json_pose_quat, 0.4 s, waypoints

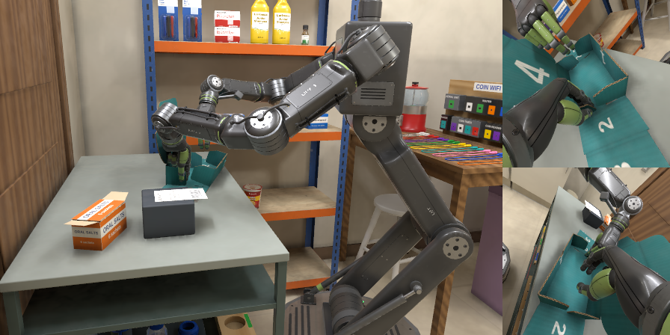R 506 -50 101, 3 11 -99, 3 99 12, 25, tips 15 27 124, 24 66 125, 6 67 125, -10 40 66, -22 39 60. L 545 103 30, 3 -2 -100, -3 100 -2, 0, tips 14 -42 124, 23 -54 126, 6 -53 123, -10 -43 56, -22 -42 50. Base. Camera 215 1235 372, 10 -96 -26, -99 -11 2
{"right": {"position": [0.506, -0.050, 0.101], "rotation": [0.014, 0.017, 0.998, 0.057], "gripper": 0.025, "thumb": [0.015, 0.027, 0.124], "index": [0.024, 0.066, 0.125], "middle": [0.006, 0.067, 0.125], "ring": [-0.010, 0.040, 0.066], "little": [-0.022, 0.039, 0.060]}, "left": {"position": [0.545, 0.103, 0.030], "rotation": [0.014, -0.017, 1.000, -0.012], "gripper": 0.000, "thumb": [0.014, -0.042, 0.124], "index": [0.023, -0.054, 0.126], "middle": [0.006, -0.053, 0.123], "ring": [-0.010, -0.043, 0.056], "little": [-0.022, -0.042, 0.050]}, "base": [0.000, 0.000, 0.000]}

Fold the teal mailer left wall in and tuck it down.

{"right": {"position": [0.495, -0.107, 0.110], "rotation": [-0.039, 0.018, 0.991, 0.128], "middle": [0.006, 0.067, 0.126], "little": [-0.021, 0.039, 0.059]}, "left": {"position": [0.543, 0.104, 0.013], "rotation": [0.001, -0.018, 1.000, -0.007], "thumb": [0.021, -0.082, 0.100], "index": [0.019, -0.032, 0.115], "middle": [0.005, -0.037, 0.115], "little": [-0.022, -0.042, 0.051]}}
